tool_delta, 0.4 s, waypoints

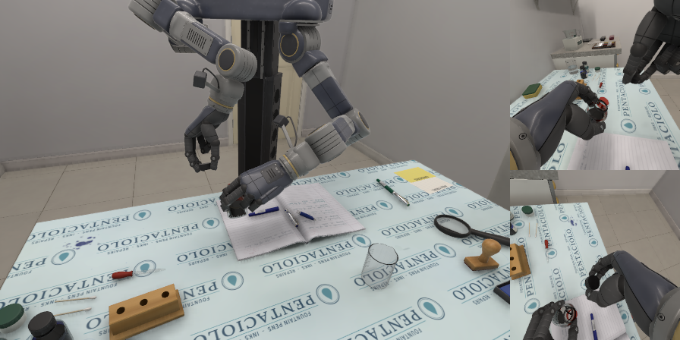R -109 303 560, 17 91 -37, -88 31 37, 24, tips 15 26 124, 24 66 126, 6 64 125, -10 43 57, -22 42 52. L -37 363 504, -51 83 23, 68 23 70, 38, tips 15 -21 124, 23 -73 125, 6 -75 125, -10 -43 56, -22 -42 51. Camera 483, 1 49 87, 100 -2 0

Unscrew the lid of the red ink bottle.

R500500500500500500485t501510498i499496499m500496499r500500499l501500499 L433530439510485498485t502471491i499514497m500517495r500500500l500500500
